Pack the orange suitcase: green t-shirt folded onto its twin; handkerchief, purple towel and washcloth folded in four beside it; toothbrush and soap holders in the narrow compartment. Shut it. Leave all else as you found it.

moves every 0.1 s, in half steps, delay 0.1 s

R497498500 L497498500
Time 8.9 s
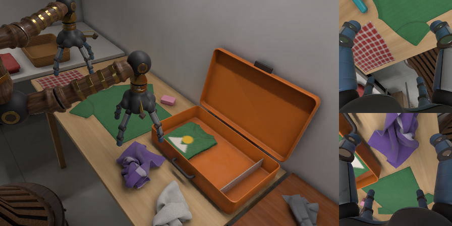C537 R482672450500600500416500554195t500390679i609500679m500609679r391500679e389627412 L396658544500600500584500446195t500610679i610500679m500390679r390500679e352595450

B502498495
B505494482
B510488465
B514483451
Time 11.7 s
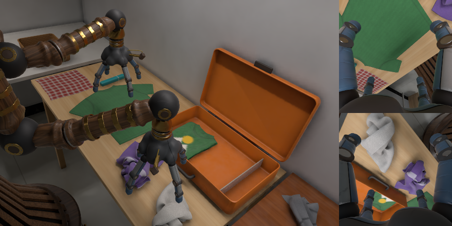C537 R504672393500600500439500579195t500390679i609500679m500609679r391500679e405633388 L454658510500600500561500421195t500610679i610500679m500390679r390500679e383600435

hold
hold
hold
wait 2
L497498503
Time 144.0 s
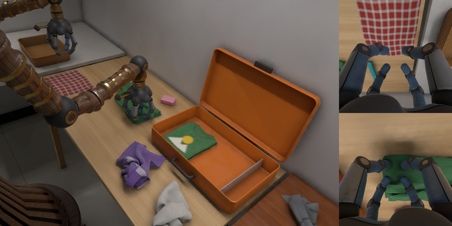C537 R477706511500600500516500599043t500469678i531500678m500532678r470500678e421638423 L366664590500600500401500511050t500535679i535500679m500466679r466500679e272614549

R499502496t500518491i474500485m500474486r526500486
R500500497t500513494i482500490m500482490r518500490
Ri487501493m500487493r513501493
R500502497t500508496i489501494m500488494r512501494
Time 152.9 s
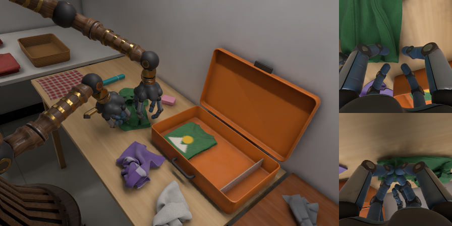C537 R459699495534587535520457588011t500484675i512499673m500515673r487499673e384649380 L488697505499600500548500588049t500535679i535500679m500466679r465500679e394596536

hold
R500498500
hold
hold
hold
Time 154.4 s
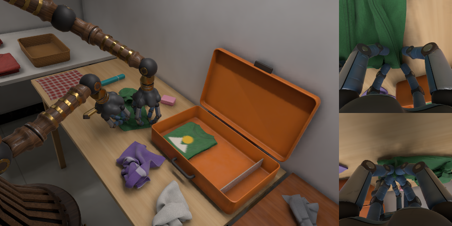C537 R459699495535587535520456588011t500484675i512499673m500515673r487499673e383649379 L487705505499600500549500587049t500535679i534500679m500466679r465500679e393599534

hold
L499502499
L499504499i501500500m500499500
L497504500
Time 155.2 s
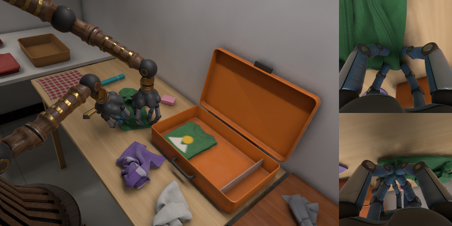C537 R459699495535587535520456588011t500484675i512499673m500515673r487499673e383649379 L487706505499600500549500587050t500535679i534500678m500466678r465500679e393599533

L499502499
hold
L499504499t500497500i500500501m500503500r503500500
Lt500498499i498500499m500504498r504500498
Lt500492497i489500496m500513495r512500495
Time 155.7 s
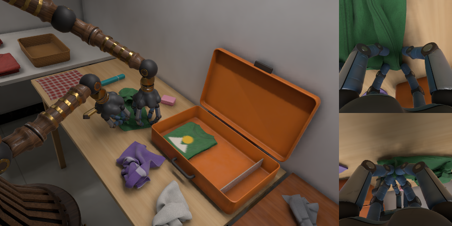C537 R459699495535587535520456588011t500484675i512499673m500515673r487499673e383649380 L487706505499600500549500587049t500534679i534500678m500466679r466500679e394599532

Lt500501500i501500501m500501500r501500500
Lt500497499i497500499m500505498r504500499
L496502499t500493497i492500497m500509496r509500496
Lt500489496i488500495m500514494r514500494
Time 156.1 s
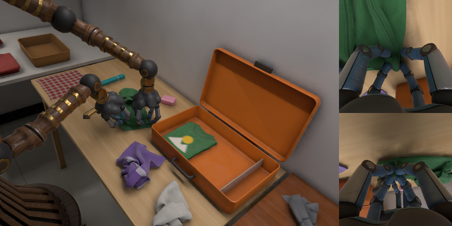C537 R459699495535587535520456588011t500484675i512499673m500515673r487499673e383649380 L487707505499600500549500587039t500531678i529500676m500472677r472500677e394599532

L499502499t500493498i491500497m500510496r510500496
L499502499t500498500i497500500m500503500r503500500
Lt500502501i503500502m500497502r497500502
L497502500t500503502i505500503m500495503r495500503
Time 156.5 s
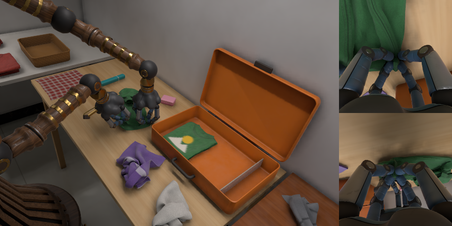C537 R459699495535587535520456588011t500484675i512499673m500515673r487499673e383649380 L487707505499600500549500587019t500522675i519500673m500484672r483500672e394600532

Lt500503502i506500503m500494503r494500503
Lt500503502i507500504m500494503r494500503
L497504500t500503502i507500504m500495503r495500503
Li505500504m500498502r497500502
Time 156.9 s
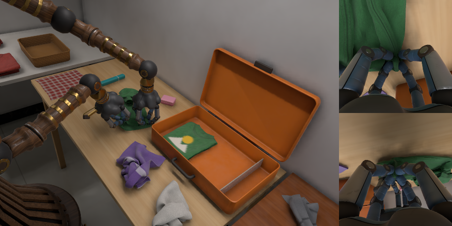C537 R459699495535587535520456588011t500484675i512499673m500515673r487499673e383649379 L487707505499600500549500587027t500524676i522500674m500478676r478500675e394600532

Lt500500501i503500502m499500500r500500501
L497504500t500498499i500500501m500503498r503500499
Lt500492496i491501496m500512494r511500494
Lt500485493i483501491m500520489r520500489
Lt500484492i480501488m500522487r522500487
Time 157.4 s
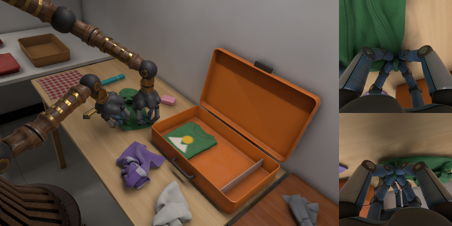C537 R459700495535587535520456588011t500484675i512499673m500515673r487499673e383649380 L487708505499600500549500587016t500520675i518500673m500484673r484500673e394600532

Lt500487493i483500490m499518489
L499500499i483499490m499518489r518499489
Lt500489493
L497502500t500488493
Li483499490
L499502499m499518488
Lr519498489
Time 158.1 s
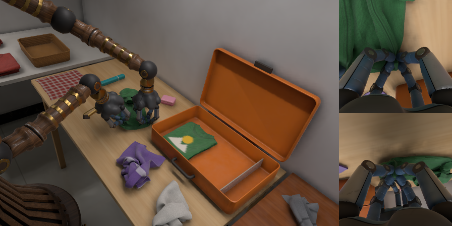C537 R459699495535587535520456588011t500484675i512499673m500515673r487499673e383649380 L487708505499600500549500587008t500515674i514501672m501487672r487502672e394600532

Li482499489m499519488
hold
Lr519499488
L497504500t500487493
hold
L499502499t500487492
Lt500487492i481499488m499520487r520499487
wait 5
R499492499 L497494500
R497486497 L497482500
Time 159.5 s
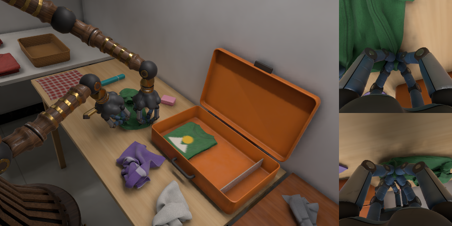C537 R459699495535587535520456588011t500484675i512499673m500515673r487499673e383649380 L487708505499600500549500587008t500515674i514501672m501487673r487501673e394600532

R494478497497500500500 L496470501
R494470497497498500500 L494458503
R494464497496496501500 L494450506499498501500
R494462497492496503500 L496448507497494506500
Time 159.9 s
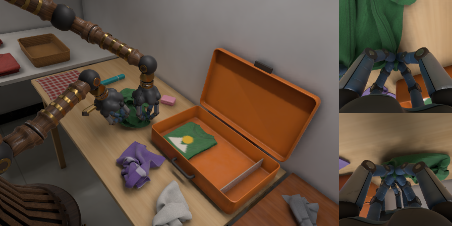C537 R458694494535587534519458589011t500484675i512499673m500515673r487499673e383649380 L486700505499600500549500587008t500515674i514501672m501487673r487501673e392599535

R493462499492496503500 L494446511496492507500
R493462499492498503500 L492446511494492508500i481499488
R492462497489498503500 L489448511494490511500e510474513
R492462497489496503500 L487448513494490511500
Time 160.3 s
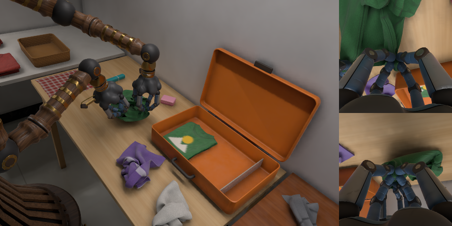C537 R457686494532590530517464592011t500484675i512499673m500515673r487499673e386649383 L485689507494600496543506590008t500515674i514501673m501487673r487501673e392595540

R493464496492496503500t500515491 L487452516493492510500
R493468496493498501500 L486460514494492508500
R494476497494498503500m500479487 L489468511496494507500
R496484499496498501500 L492476508497496506500
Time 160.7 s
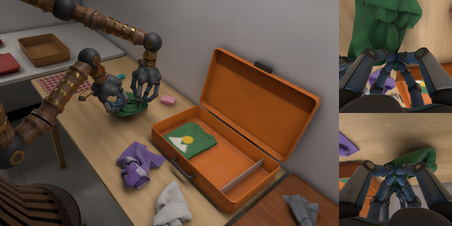C537 R455678493530592525515470594011t500484675i512499673m500515673r487499673e389649388 L482679511488599492537512592008t500515674i514501673m501487673r487501673e392591544

R497492500
R497496500i480501487m500479486 L497496500
hold
hold
hold
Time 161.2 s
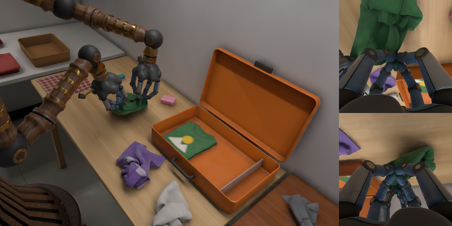C537 R455677493529593524515471595011t500484675i512499673m500514674r487499673e391649389 L481677511486599491535514593008t500515674i514501673m501487673r487501673e392590545

hold
hold
hold
hold
hold
hold
hold
hold
hold
hold
hold
Lm499521486
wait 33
R497492500497496500500 L493492504499496499500
R496484501496490499500 L489484511496490499500
R496476504494488497500 L482476518494486497500
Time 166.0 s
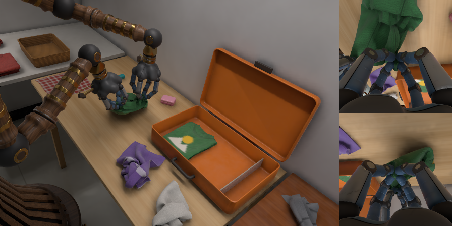C537 R455676493529593523513472595011t500484675i512499673m500514674r487499673e391649390 L481676512487599490533514593008t500515674i514501673m501487673r487501673e391590545

R494470506494484497500 L477470523493482496500
R496464507493480496500 L472464528492478494500
R496460507492476494500 L468460530490474493500e441508545
R496456510492474494500 L465458533489472492500
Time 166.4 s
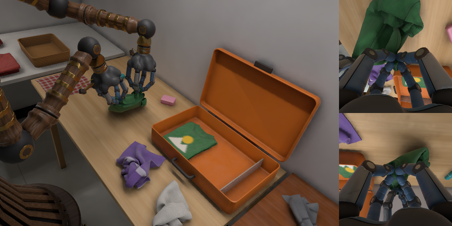C537 R454669494528593523499477597011t500484675i512499673m500514674r487499673e393649393 L476669518493598483519519596008t500515674i514501673m501487673r487501673e381592553

R496456510492472494500 L462456535490470493500
R497456511492472494500 L460456534490470493500r520499487
R497456511492472494500 L462456530490470493500
R500458511493472493500 L460460528492468494500
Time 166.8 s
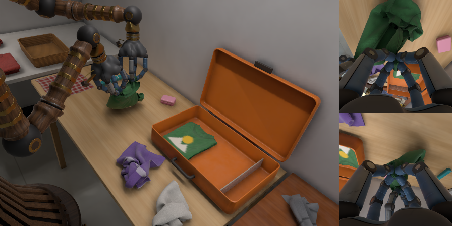C537 R454660497528593523477484596011t500484675i512500673m499514674r487499673e397648399 L468659525505597475498525597008t500515675i514501673m502487673r487501673e365596563

R501462510494472494500 L462462527493468493500t500486492
R500462511494472494500 L462464524493470493500e434518513
R500464511496472493500 L460464523493470493500t500486491i480499488
R501464513497470494500 L459464521494470494500r521499487
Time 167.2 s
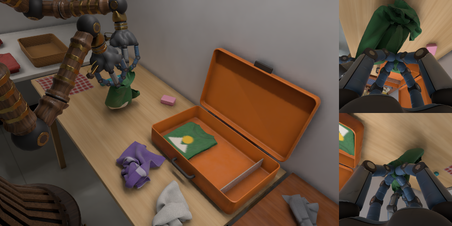C537 R454651500527593524455490589011t500484675i512500673m499514674r487498673e401647405 L460651532517595472476531592008t500515675i514501673m502487673r487501673e348601567

R500464511499470496500 L459464518494468494500t500486491i480499487m498522486
R500464511500472494500 L460466517496468493500r521499486
R500466514499472493500 L460468514497470494500i479499487
R497468514500470494500r521502486 L460468511500470494500t500485491m498522485
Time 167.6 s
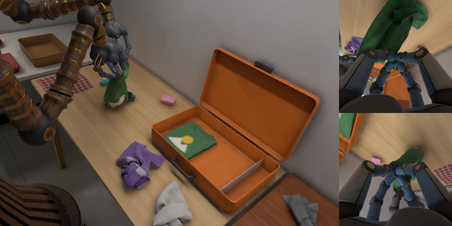C537 R454643504525592529436494576011t500484675i512500673m499514674r487498673e405646409 L451643537530592475456536582008t500515675i514502673m502488674r488501673e333607566

R499468513501470493500 L460468509501470493500
R497468514503472492500 L460468506501470493500e453520487
R496468516503472492500 L462470504501468493500r522499486e458518486
R496470516504470493500 L460472503501468493500
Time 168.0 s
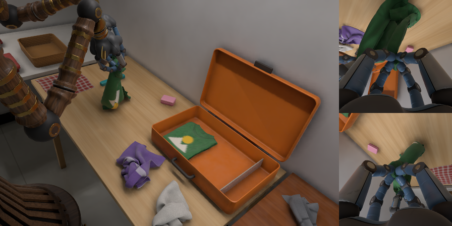C537 R453636508523591535420498560011t500484675i512500673m499514674r487498673e408644413 L443636540540590484440539570008t500515675i514502673m502487674r488501674e321613563

R496472516504470493500 L462472501503470494500
R496474516504472493500 L466474500503472494500t500484490m498523485r522499485
R496476516504476496500 L469478500504472496500
R496480513504480496500 L472482497503476497500i478498486
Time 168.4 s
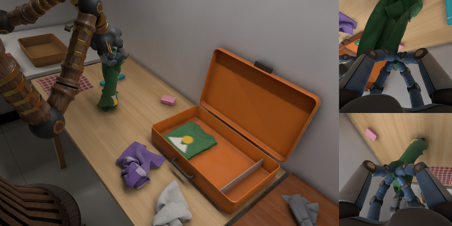C537 R452630513520588542409501540011t500484675i512500673m498514674r487498673e411643415 L435631541548588496428542555008t500515676i514502674m502488674r488501674e312618558

R497486508504482496500 L477484494503482497500
R497488506503484497500 L482488496503486497500m498523484
R499490504501488499500 L487490496501488499500
R499494501 L494494497
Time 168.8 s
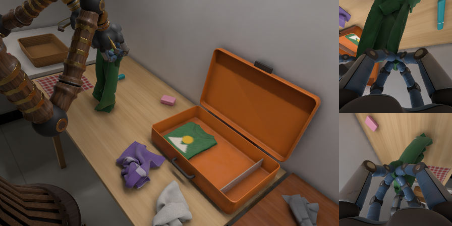C537 R451627515516587546404503528011t500484675i512500673m498515674r487498673e413642417 L430628541550586504422543545008t500515676i514502674m502488674r488501674e309621554

hold
L500498497501500501500
hold
hold
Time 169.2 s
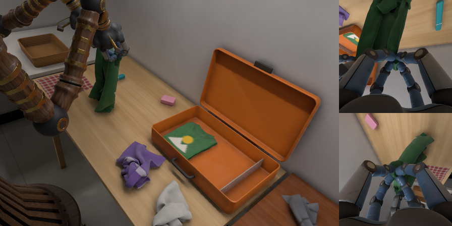C537 R451627516515587547404503527011t500484675i512500673m498515674r487498673e414642417 L430627541550587505421543544008t500515676i514502674m502488674r488501674e309622554

hold
L499500496
R501498496 L500500494
hold
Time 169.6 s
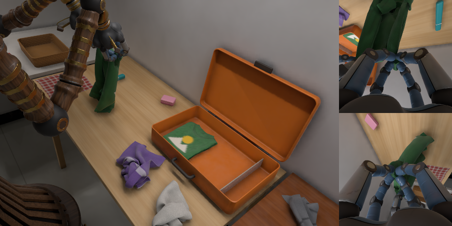C537 R451627516515587547404503527011t500484675i512500673m498515674r487498673e414642417 L430627541550587505421543544008t500515676i514502674m502488674r488501674e309622554

hold
L500498497
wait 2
R499496496 L500494497
R499486496e499486501 L500486497e500484503
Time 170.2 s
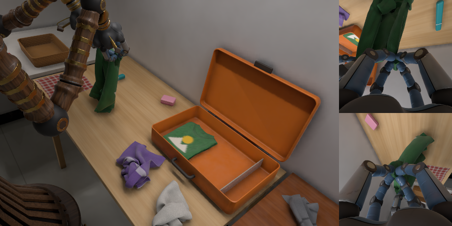C537 R451627515515587547404503527011t500484675i512500673m498515674r487498673e414642417 L430627541550587505421543544008t500515676i514502674m502488674r488501674e309622554

R500472497e499472501 L499472496e499470501
R500458497e501460501 L499458496e501460501
R499450496e506456506 L499450496e504456504
R499448496e507456507 L500448497e506454506
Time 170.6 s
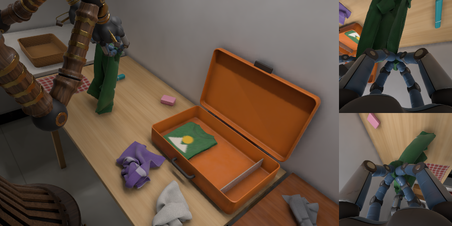C537 R451620515516587547404503527011t500484675i512500673m498515674r487498673e414637417 L430620541550587505421543544008t500515676i514502674m502488674r488501674e309616554

R500454497e504458504 L500454497e504456504
R500460497e501458501 L500458497e501458501
R499458496e501458501 L500456497e501458501
R499458496e501458501 L500458497e500460500
